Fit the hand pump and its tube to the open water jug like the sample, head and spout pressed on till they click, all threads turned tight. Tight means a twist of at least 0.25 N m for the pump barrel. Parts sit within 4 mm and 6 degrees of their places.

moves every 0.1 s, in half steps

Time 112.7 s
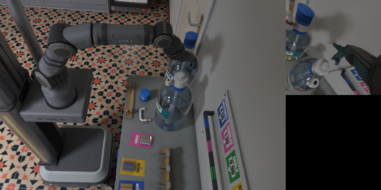C554 R547657393501600500599499515000t543577571i510570608m504546590e444619386

Rt478413530i501525496m501542524
Rt483411529m501536508
Rt485411529i502503499
Rt486409528i503499501m501512499
Rt485408528i503500501
Rt484408528
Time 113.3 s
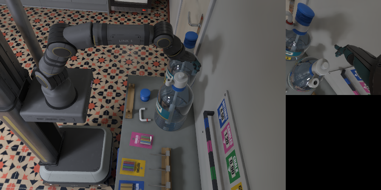C554 R547657393501600500599499515000t535579573i510592602m502588606e444619386

Rt484407528i503500501m501502500
Rt484407528
Rt484406528i504500501
Rt485406528m501500500
Rt485405528i504500501
Rt489406528i505499501
Rt486404527m502500500
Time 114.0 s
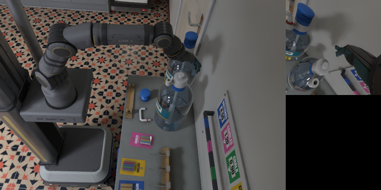C554 R547657393501600500599499515001t533579573i510594601m501590605e444619386

Rt487404527
Rt485404527i505499501
Rt491406528i505498502m501499500
Rt493404527i504497502m501499500
Rt492404527i504497502m501499500
Rt494406528
Rt492403526m502500500
Rt491404525
Rt494406527
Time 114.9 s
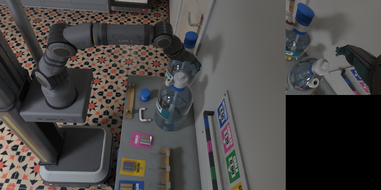C554 R547657393501600500599499515003t526579574i514599599m504590605e444619386

Rt492404526m502500500
Rt491408527i502496502
Rt490404526
Rt492407527i502497502
Rt491405527
Rt491406527
Rt493407527
Rt491407527i501495503
Rt493409528
Rt493409528
Rt492407527
Rt493409528
Rt493408527i501494501
Rt492409528
Rt494410528i501495500
Rt492409528i500497500
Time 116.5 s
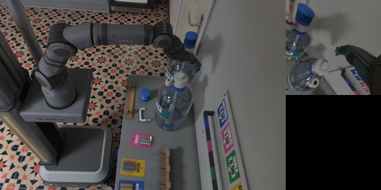C554 R547657393501600500599499515000t526579574i516595599m505590605e444619386

Rt491410528i499497501
Rt491411528i499494501m500498500
R494500493500504500500t490434533i500482501m500493500
R487500485500512500500t490434533i501478501m500488500
R475502473500524500500t490434533i501480500m501488500
R465504467500534500500t493434531i501485500m501488500
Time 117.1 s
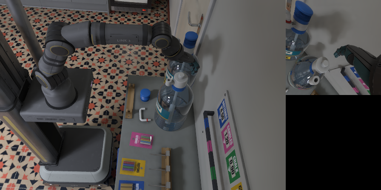C554 R546657392500600500599500512000t520579576i515579600m505581605e442618387

R456508461500542500500t501433530i503487501m501488500
R454512457500546500500t503434532i504488502m502488500
R453520459501550498500t502434536m502488500
R454526462501550498500t504435539i504489503m502488500
R453534468500550500500t513443541i500495501m501488500
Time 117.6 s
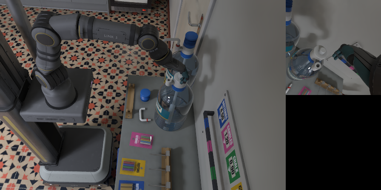C554 R537660383501600500598499478000t506575567i516569601m503570605e432614393

R453542472500550500500t511438541i499499500m501492499
R456552480500550500500t513444541m500493499
R459564484500550500500t512439541i500499501
R462574492500550500500t514441541i500500501m500495499
R463584499500550500500t513441541
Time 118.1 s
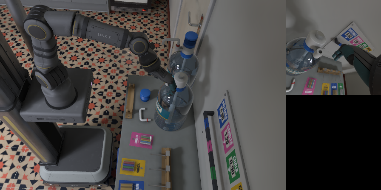C554 R528671379502600500584499446000t506575567i516570602m502568604e426612397

R465594504500550500500t514442541i500499501m501496499
R467600509500552500500t514441541i500499501m501496499
R470606513500552500500t514441541i500499501m500497498
R472612518500552500500t514441541
R473618521502550501500t512440541
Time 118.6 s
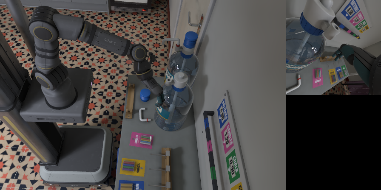C554 R521691381501600500561499420000t506575567i516572603m501566602e431613397

R474622523502550501500t512439541i500498501m500499499
R476624524502550501500t514441541m500498498
R480628526500550500500t515440541m500499499e594544481
R482628525500550500500t512439541i501499501m500499498e600554483
R485626524500548500500t512438541m500501500
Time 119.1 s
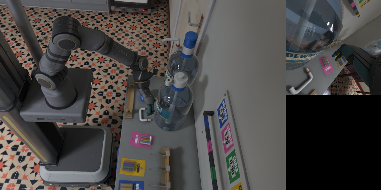C554 R517714386500600500533500406000t505575567i516572604m500566600e447620393

R486618520500542500500t515440541m500499500
R488608517500536500500t515440540i500498501m500501500
R490592513500526500500t513439540m501499500
R494576508500518500500t512438540i500497501m501501500
R497554503t515440539i500497501m500499500
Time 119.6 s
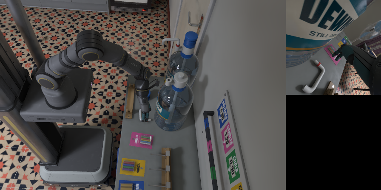C554 R514736389500600500508500400000t504574567i517573605m500567600e463632394

R499530502t515439539m500501500
Rt512438539i500496501m500499500
Rt512437539m500501500
Rt514440539m500499500
Rt515439538m501500500
Rt512439538m501498500
Rt512437538i500496501m501500500
Rt515439538m500498500
Rt513439538m500500499
Rt512438537i500497501m500499499
Rt512437537i500496501m500501500
Rt512437537m500499500
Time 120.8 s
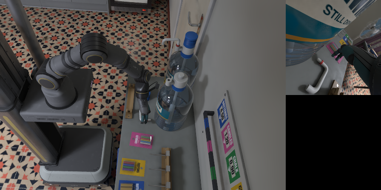C554 R514742390500600500505500400000t503574567i517574607m500568599e465634394

R501502498t512438537i501497502m500500501
R501512498t514440536m500498500
R502526496502500501500t512439536i501496501
R502536496t513438536i500493501m501500500
R501540498t515440536m501499500
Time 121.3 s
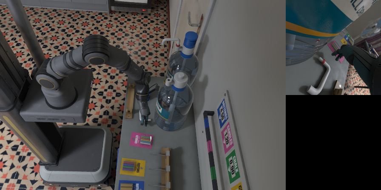C554 R514746389500600501505501400000t502574567i519578607m500568599e467636394

R501536498t516440535m501500500
R500528500t514440535i500492501e515522496
R501516498t514440535m500498500
Rt513441535m500499500
Rt515440535i500492501
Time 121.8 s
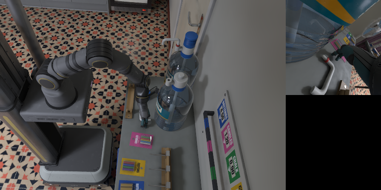C554 R514750389500600501505501400000t501574567i520577608m500567599e469640394

Rt512438535i500491501
Rt515440535i500489501
Rt512439535i500488500
Rt511456534i500509497m502504501
Rt511456534i499511497
Rt512457534
R500500500t513457534
Rt513457534i501502499m500501500
R500500500t513457534i501505498m500504500
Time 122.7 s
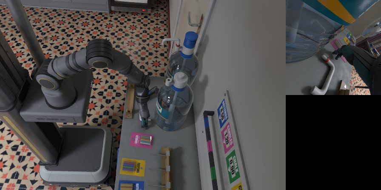C554 R514750389500600501505501400000t499573567i520585606m502571600e469640394

Rt513456534i501504498
Rt514457534m501502501
Rt514457534i500501499m501497502
Rt514457534m502497502
Rt514457534m502496502
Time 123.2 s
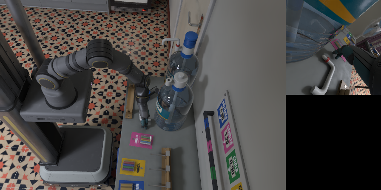C554 R514750390500600501505501400000t498573566i520585606m503573602e469640394

Rt514457534
Rt514457534m501497501
Rt514457534i501506498m500497500
Rt514457534m500497500
Rt514457534
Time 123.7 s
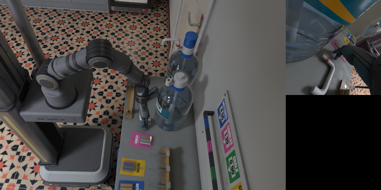C554 R514750390500600501505501400000t498573566i521590604m504569603e469640394

Rt514457534i500503499m500497500
Rt514458534i500502499
Rt514458534m500497500
Rt515458534
Rt515458534m501497500
Rt515458534
Rt515458534
Rt515458534
Rt515458534m500501500
Rt515456535i500501500
Rt515458534
Rt515458534i500499500m500497499
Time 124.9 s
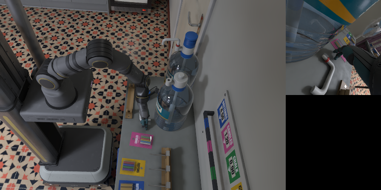C554 R514750390500600501505501400000t497572566i521591604m505569603e469640394

Rt515458535m500497500
Rt515458534i500496501m500497500
Rt515458534i500496501
Rt515458534
Rt515458534i500498501m500498500
Rt515458534i500498501
Rt515458534
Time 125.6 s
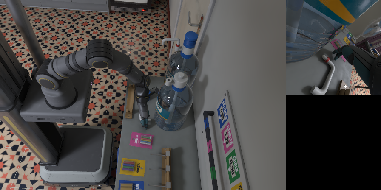C554 R514750390500600501505501400000t497572566i521585605m505567603e469640394

Rt515458534i501500500m500502500
Rt515457534i500504499
Rt515456535i500503500m500500499
Rt515458534m500499500
Rt515458534i500498500m500497500
Rt515458534
Rt515458534i500498500m500497500
Rt515458534i500498501
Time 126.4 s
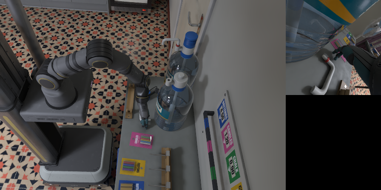C554 R514750390500600501505501400000t496572566i521586605m505566603e469640394

Rt515458534
Rt515458534m500498500
Rt515458534i501500500
Rt515458534i500501499
Rt515458534m500503500
Rt515458534i499500500
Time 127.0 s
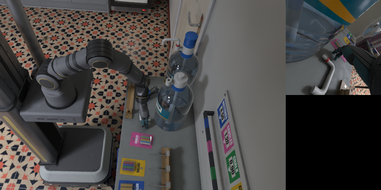C554 R514750390500600501505501400000t496572566i521585605m505567603e469640394

Rt515458534i500499500
R500488500t515458534i500499501m500502500
R500470500497498501500t515458534m500502500
R497444501493494506500t515458534
R495422502484488510500t515458534i500501499m500502500
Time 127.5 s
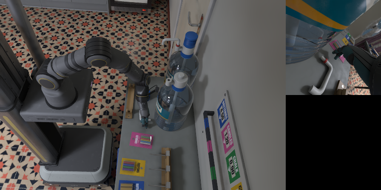C554 R514746390499600499506499400000t496572566i521585606m505571603e468638394

R493408506477480516500t515458534m500501500
R490404507471476520500t515458534
R491404509468472523500t515458534i500499500m500501500
R491408509466472522500t516458534i500498501
R493410510465470524500t516458534e476476520
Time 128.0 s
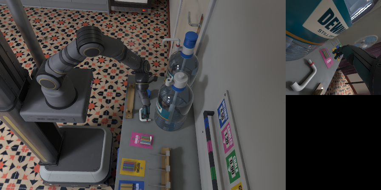C554 R512730390490598482521485403000t496572566i521586605m505572603e461630399

R494414508465470524500t516458534m500501500
R497414507465470524500t515458534i501500500
R499416508463470523500t515458534i500501500
R500418509463470523500t515458534i500502499m500501500
R503420508465470524500t515457535i500502500m500499500
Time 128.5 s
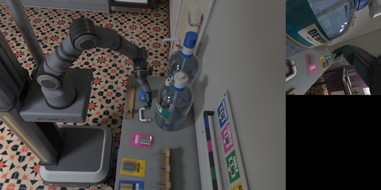C554 R511712391482588456544467416000t496572566i522586605m505573603e456625403

R506420507465472524500t515457535i500502500
R506420507465472524500t515457535
R507422508465472524500t516457535
R510424507465470524500t516457535
R513426506465470524500t516457535
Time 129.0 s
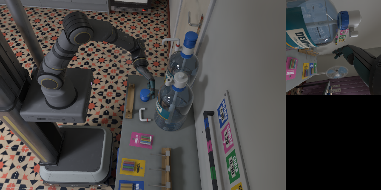C554 R512694392480569430567458439000t495572566i521587605m505572603e451622405

R514428504465470524500t516457535
R515428505465470524500t516457535
R516430503465470524500t516457535
R521430503465470524500t516457535
R522434501465470524500t516457535
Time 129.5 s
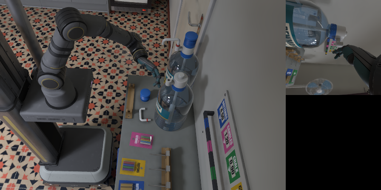C554 R516679393488547413584458466000t495572566i521587605m505572603e446619406

R524436500465472524500t516457535
R527438499465472524500t516457535
R531440499465470524500t516457535
R535442496465470524500t516457535
R537448495465470524500t516457535
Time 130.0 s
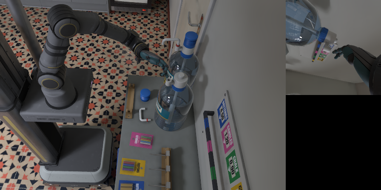C554 R522666393501523403595468493000t495572566i521587605m505572603e440616406

R542450495465470524500t516457535
R543456493465472524500t516457535
R543460493468474523500t516457535
R538470493471476520500t516457535
R535478491475478517500t516457535
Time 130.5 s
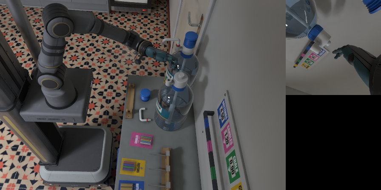C554 R529657392516503401597483515000t495572566i521587605m505572603e437615404

R527496493481482513500t516457535
R520514496487486509500t516457535
R512524497493492506500t516457535
Rt516457535
Rt516457535
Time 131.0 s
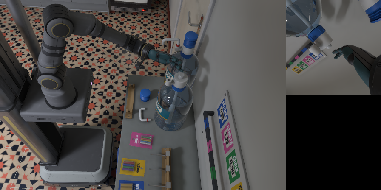C554 R534657391526494404596493527000t495572566i521587605m505572603e437615404

Rt516457535
Rt516457535
Rt516457535
Rt516457535
Rt516457535
Rt516457535
Rt516457535
Rt516457535
Rt516457535
Rt516457535
Rt516457535
Rt516457535
Rt516457535
Rt516457535
Rt516457535
Rt516457535
Rt516457535
Rt516457535
Rt516457535
Rt516457535
Rt516457535
Rt516457535
Rt515457535
Rt515457535
Rt515457535
Rt515456534
Rt515456533m500500501
Rt515456534
Rt515456534
Rt516457535
Rt516457534m500499500
Rt515456534
Rt515457534
Rt515456533
Rt514456533
Rt515456533
Rt516457534
Rt515457534
Rt516457535
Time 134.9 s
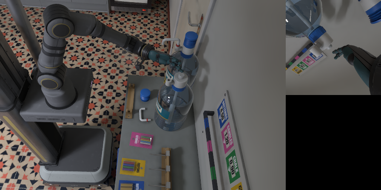C554 R534658391526494404596493527000t495572567i521587605m505572604e438615404

Rt516457535
Rt516457534
Rt515457534
Rt516457535
Rt516457534
Rt515456534
Rt515457534i501501500
Rt515456534
Rt516457534
Rt515456533
Rt515456533
Rt516457534
Rt516457535
Rt517457535
Rt516457535
Rt516457534
Rt516457534
Rt515457534
Rt516457534
Rt516457534
Rt515456533
Rt515457534
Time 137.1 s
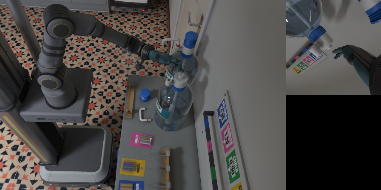C554 R534658391526494404596493527000t494571567i522588605m505572604e438615404

Rt516457535
Rt516457534
Rt515456533
Rt515456533
Rt515456533
Rt516457533
Rt516457534
Rt519459535
R487498499t517455536m500502501
R467494500t519438537i499502499m500509501
R446496504507506494500t517420536i499504499m500516501
R431504506516514490500t520415535i500505498m500515500
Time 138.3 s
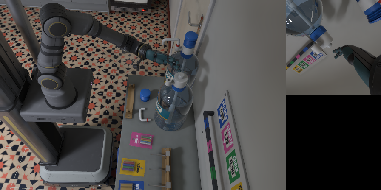C554 R530657392526494404596492526000t496572566i522590604m505580605e434614404

R433518507525522483500t516413534
R442530507530526478500t515413534
R454538504532528477500t515412534
R463542503533530475500t516415535
R471544502535530476500t515412534
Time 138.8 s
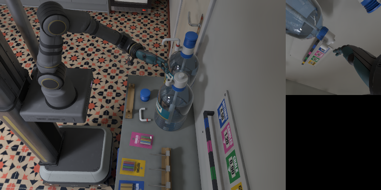C554 R519662393512509401597478510006t497572566i522591603m505589605e434614405

R475546502535530476500t515414534
R478548499535530476500t515412534
R481552498534530478500t516415535
R484554497534530478500t516413534e538516498
R488556497535530476500t516416535
